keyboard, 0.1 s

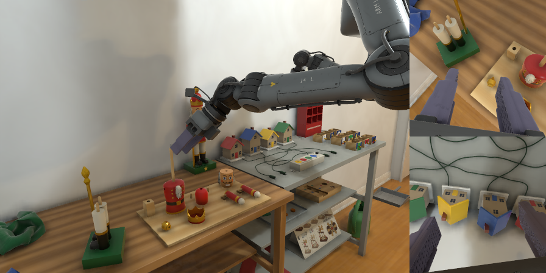R 413 212 1365, -16 96 23, -59 9 -80, 94. L -77 236 741, -70 71 7, 37 28 89, 47. Base. Camera 520, -1 27 96, 100 5 0

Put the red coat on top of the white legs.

L> a3 r5 w19 i2 q2 l3
